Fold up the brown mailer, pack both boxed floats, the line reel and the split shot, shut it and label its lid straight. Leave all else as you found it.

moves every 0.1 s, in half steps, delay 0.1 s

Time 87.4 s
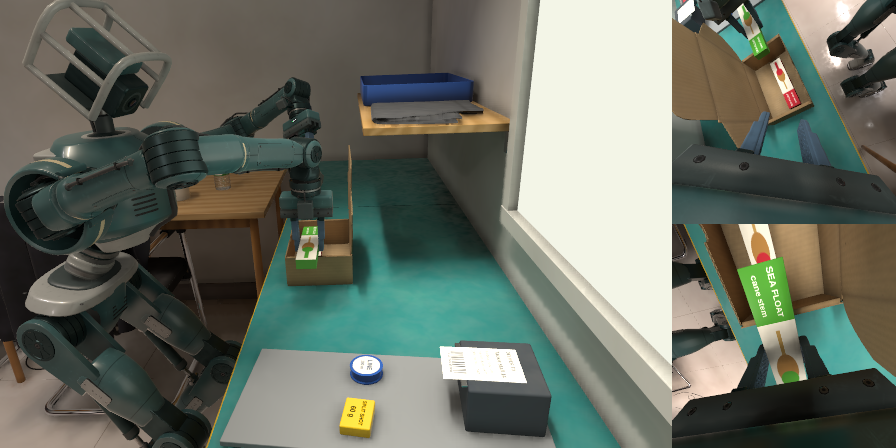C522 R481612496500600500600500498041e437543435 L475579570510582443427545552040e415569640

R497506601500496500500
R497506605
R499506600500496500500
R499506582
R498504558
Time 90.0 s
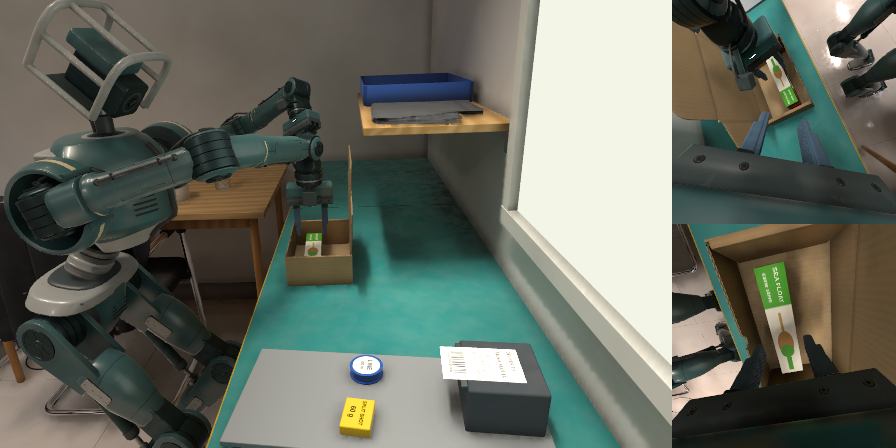C522 R480616529500600500600500504053e441550464 L475579570510582443427545552040e415569640

R503488399496474501500
R503500397496472501500
R503502399496472499500
R503502399496472499500
R503502395496472501500
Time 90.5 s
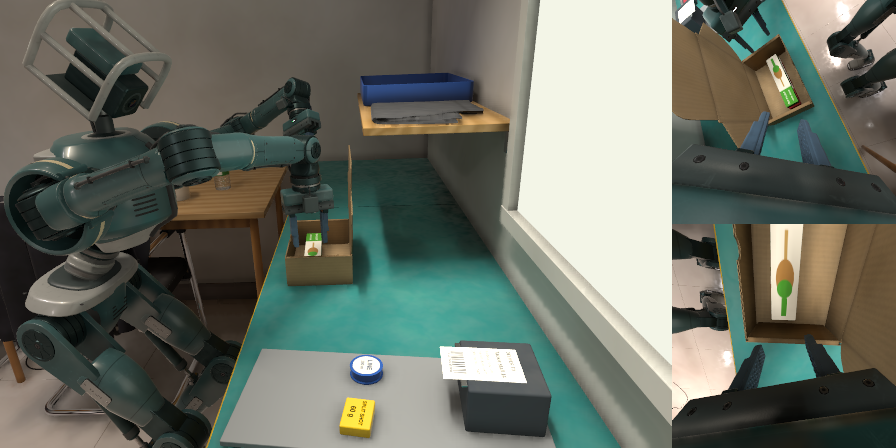C522 R481612500502600497595499530056e439545442 L475579570510582443427545552040e415569640

R503502397496472501503e474496424
R505502399496470499500
R510502400496470499500
R519508404496468499500
R530510408497466496503
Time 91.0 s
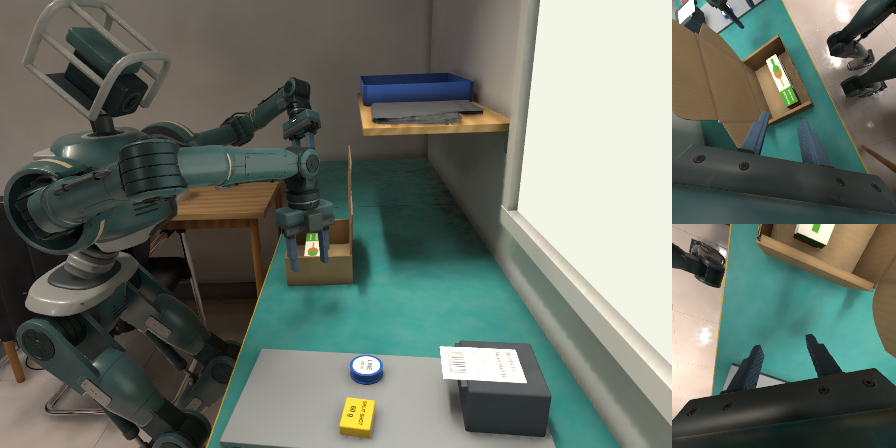C522 R483613472504600495583499556059e432545421 L475579570510582443427545552040e415569640

R537512413497466496500
R540512416497466496500
R540512420497464496500
R540510418497464496503
R540512418497464496500e490514482
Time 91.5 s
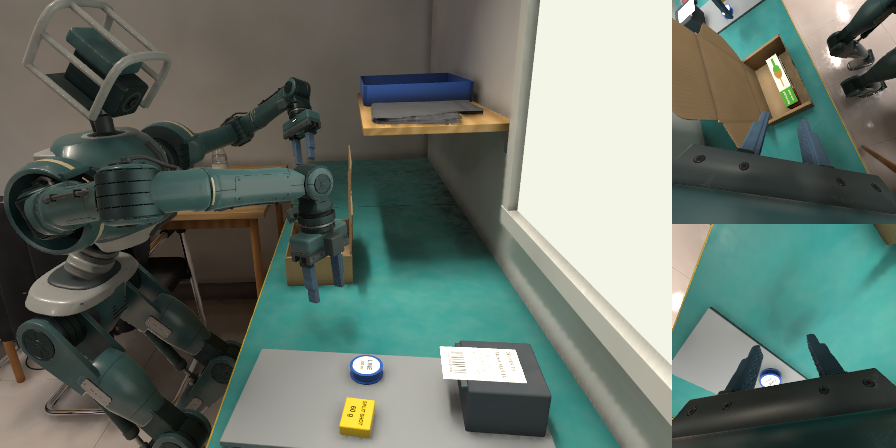C522 R493616449509599495560498580065e427551410 L475579570510582443427545552040e415569640

R540512418497464496500
R539512420497466496500
R538512418497466495503
R540512418497464495500
R537516423497466496500
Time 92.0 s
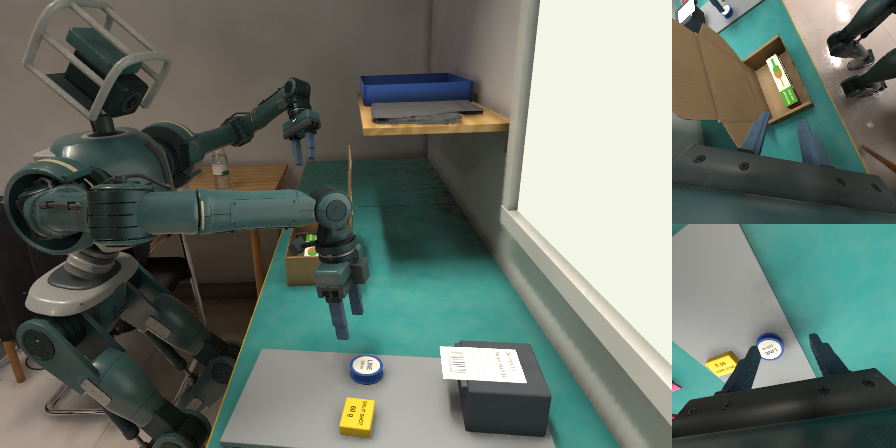C522 R503619429514599496534499594068e425556406 L475579570510582443427545552040e415569640

R527526445497476496500
R514532470498486498500
R506522489
hold
hold
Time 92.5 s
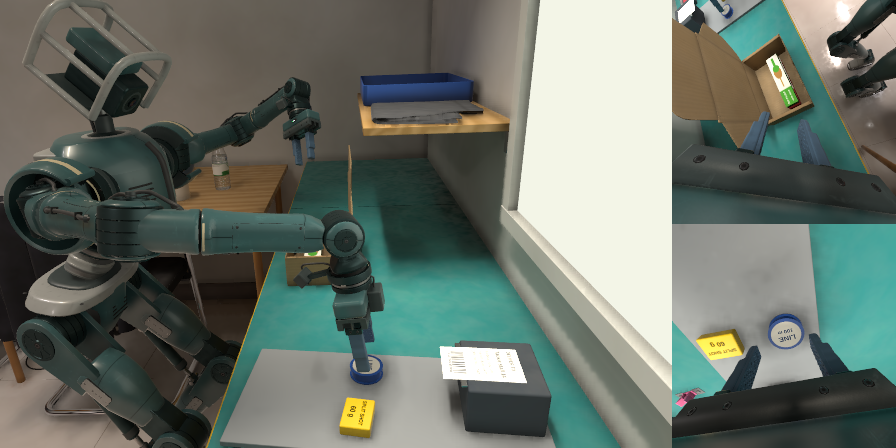C522 R510625416516599498516500599068e426562406 L475579570510582443427545552040e415569640

R500500502
R500504502
R500520502
R501536504
R503544504
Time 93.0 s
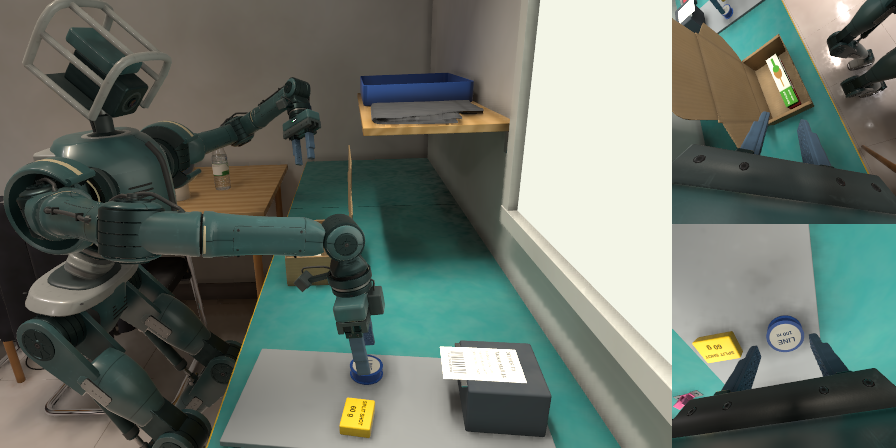C522 R510628416516599497516500599068e426563406 L475579570510582443427545552040e415569640

R503542504
R500526502
hold
R500500500
R500500500500500500497
hold
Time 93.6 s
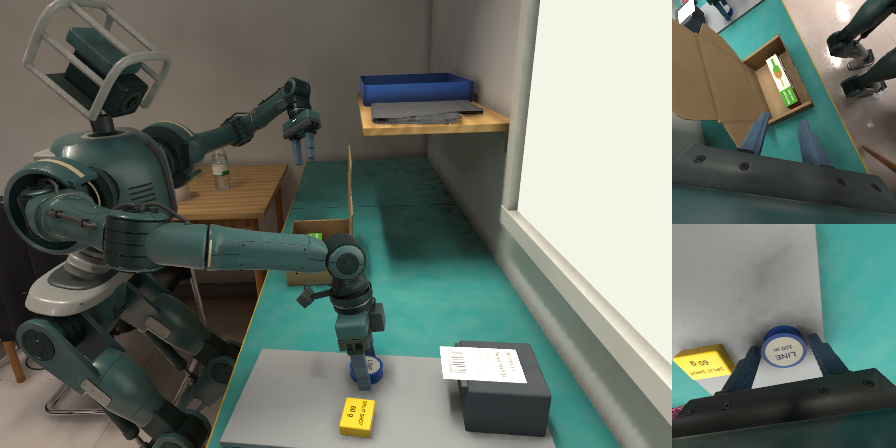C522 R510635417516599497516500599068e427567407 L475579570510582443427545552040e415569640

R500500500500500500497
R500500500500500500497
R500500500500500500497
R500500500500500500497
R500500500500500500497
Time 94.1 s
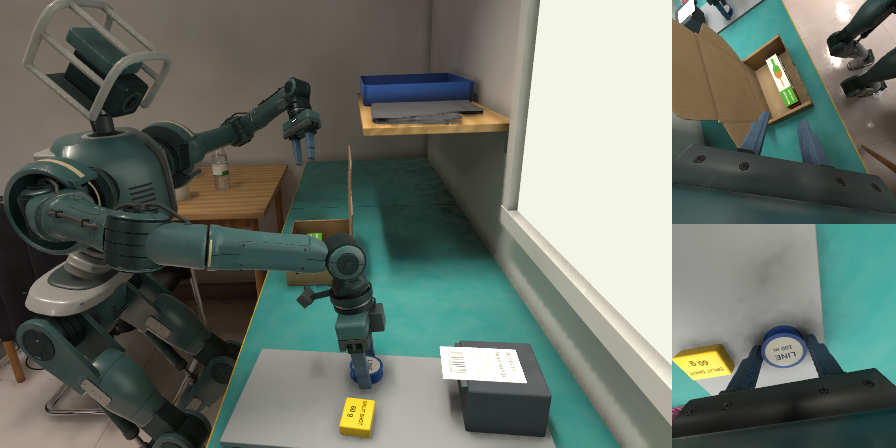C522 R510635417516599497516500599061e427567407 L475579570510582443427545552040e415569640

R500500500500500500497
R500500500500500500497
R500500500500500500497
hold
R500500500500500500497
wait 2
R500478500
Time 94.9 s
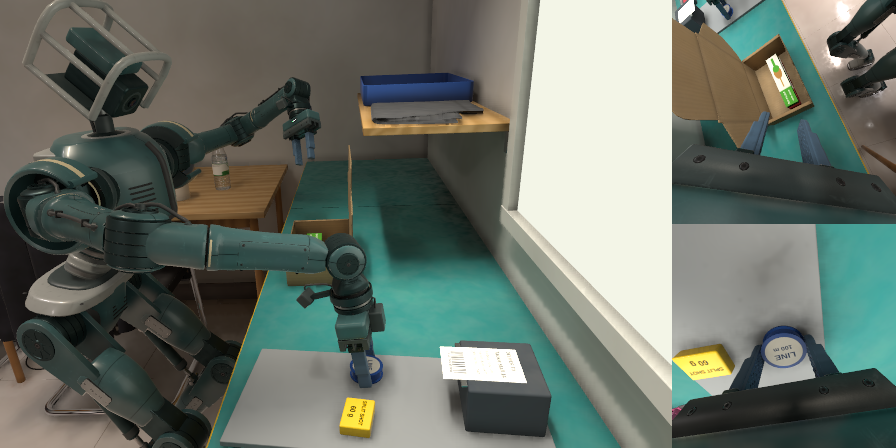C522 R510635417516599497516500599055e427567407 L475579570510582443427545552040e415569640

R499454504
R489440525500498500500
R478438550500496500500e488458492
R466452572500496500500e486458493
R458468584500496502500
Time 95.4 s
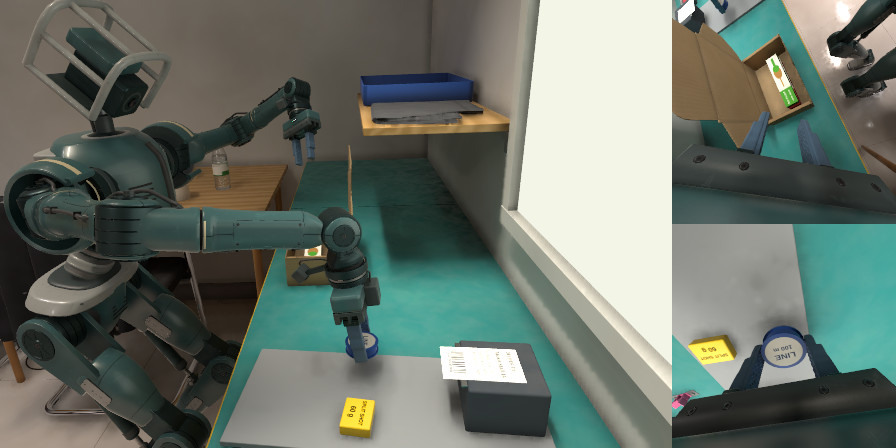C522 R508624422517599498514500599055e425560406 L475579570510582443427545552040e415569640

R457478587500494502500
R458478591500494500500
R456478593500494500500
R456478591500494500500
R457478589500494500500
